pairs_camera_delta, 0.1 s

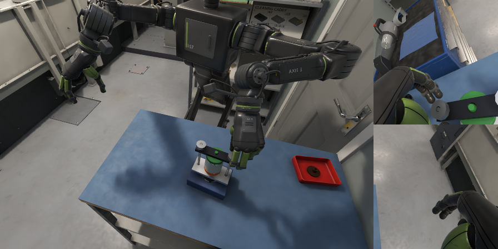R -321 -100 582, -2 67 75, -85 38 -37, 75, tips 15 2 125, 24 92 126, 6 91 126, -10 40 66, -22 39 59. L 136 90 517, -2 68 74, 4 -74 68, 36, tips 15 -21 124, 24 -72 125, 6 -72 125, -10 -40 66, -21 -39 59. Base. Camera 639, 2 -67 -74

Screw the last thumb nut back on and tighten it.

R: position x=+0 y=+0 z=+0 grip=-1 thumb thumb_x=+0 thumb_y=+0 thumb_z=+0 index index_x=+0 index_y=+0 index_z=+0 middle middle_x=+0 middle_y=+1 middle_z=+0 ring ring_x=+0 ring_y=+0 ring_z=+0 little little_x=+0 little_y=+0 little_z=+0 | L: position x=-1 y=+1 z=+0 rotation rx=+0.8 ry=-17.3 rz=-20.0 grip=-1 thumb thumb_x=+0 thumb_y=+0 thumb_z=+0 index index_x=+0 index_y=+1 index_z=+0 middle middle_x=+0 middle_y=+0 middle_z=+0 ring ring_x=+0 ring_y=+0 ring_z=+0 little little_x=+1 little_y=+0 little_z=-1 | base forward=+0 left=+0 turn_left=+0.0
